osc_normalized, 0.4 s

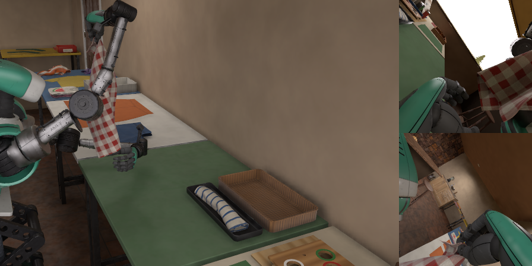R 422 -22 593, 6 63 -77, -54 67 51, 0, tips 15 39 125, 24 50 126, 4 50 125, -13 47 122, -28 49 110. L 462 -41 122, -98 -16 9, -16 99 0, 54, tips 15 -12 125, 21 -81 125, 4 -82 125, -13 -82 122, -28 -84 109. Base. Camera 68 -1526 768, 44 83 -33, 89 -46 3

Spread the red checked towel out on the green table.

[-0.010, 0.001, 0.001, 0.005, -0.005, 0.026, 1.00, 0.000, 0.000, 0.000, 0.000, 0.000, 0.000, 0.000, 0.000, 0.000, 0.000, 0.000, 0.000, 0.000, 0.000, 0.000, -0.021, -0.027, -0.001, -0.001, 0.004, -0.034, -0.13, 0.000, 0.000, 0.000, 0.000, 0.000, 0.000, 0.000, 0.000, 0.000, 0.000, 0.000, 0.000, 0.000, 0.000, 0.000, 0.000, 0.000, 0.000]
